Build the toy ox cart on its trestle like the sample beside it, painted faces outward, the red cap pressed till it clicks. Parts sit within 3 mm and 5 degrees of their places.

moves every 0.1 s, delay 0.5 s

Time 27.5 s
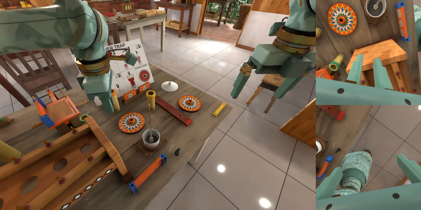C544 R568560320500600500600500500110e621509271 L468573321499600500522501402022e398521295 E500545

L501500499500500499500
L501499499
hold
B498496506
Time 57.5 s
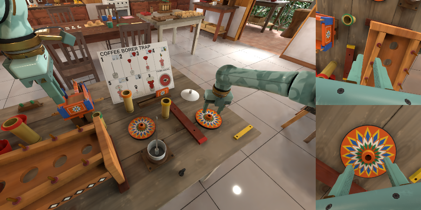C544 R569627363500600500599500488052e598545301 L433563321500600500548500413021e378524276 E500545

hold
hold
R501499499500500500460
R501499499500500500460
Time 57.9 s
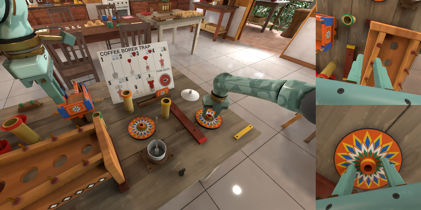C544 R570635363499600499599501488052e595551302 L433563321500600500548500412021e378524276 E500545

R500499499500500500460
R500500500500500500472
R500499500
hold
hold
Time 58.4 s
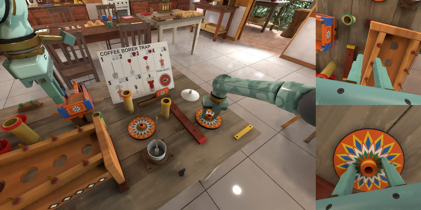C544 R570636363499600500599501488052e595552302 L433563321500600500548500412021e378524276 E500545

hold
hold
R500487499
R499475499
